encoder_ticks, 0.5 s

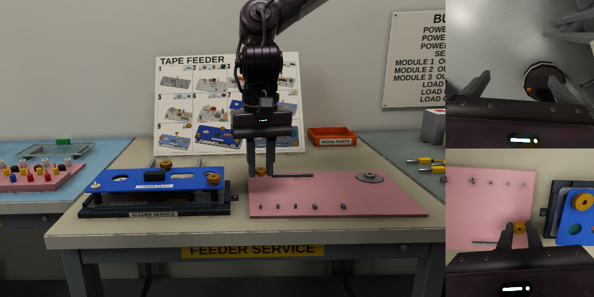R joints 49 56 -90 105 -60 -29 -5, 341 -235 57, 0 0 -100, 70 72 0, 25. L joints 73 58 -94 84 -71 -7 115, 485 355 159, 0 0 -100, 0 -100 0, 110. Torso joints 945. Base. Camera -14 278 307, 63 -71 -31, -76 -65 -4
2610,2687,1019,3240,1367,1716,1989,25,2884,2712,983,3007,1235,1971,3358,110,945,0,0,2048

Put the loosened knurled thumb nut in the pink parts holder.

2566,2664,1010,3177,1435,1708,2000,0,2884,2713,983,3009,1235,1971,3359,110,945,0,0,2048
